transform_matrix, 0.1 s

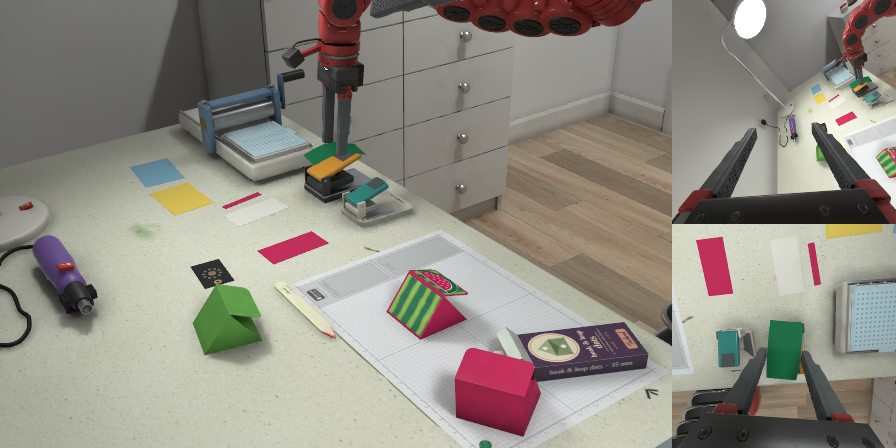R 519 -476 95, 9 -2 -100, -16 -99 0, 50. L 766 -26 466, 23 -90 -36, -84 0 -54, 80. Camera 1177 622 637, -45 -75 -48, -85 53 -4
right matrix: 0.983 -0.162 0.087 0.519 -0.161 -0.987 -0.018 -0.476 0.089 0.003 -0.996 0.095; gripper: 0.050
left matrix: -0.486 -0.842 0.233 0.766 -0.433 0.000 -0.901 -0.026 0.759 -0.539 -0.365 0.466; gripper: 0.080

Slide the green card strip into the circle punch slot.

right matrix: 0.983 -0.162 0.086 0.503 -0.161 -0.987 -0.014 -0.482 0.087 0.000 -0.996 0.091; gripper: 0.047
left matrix: -0.486 -0.842 0.234 0.766 -0.434 -0.001 -0.901 -0.025 0.759 -0.540 -0.365 0.466
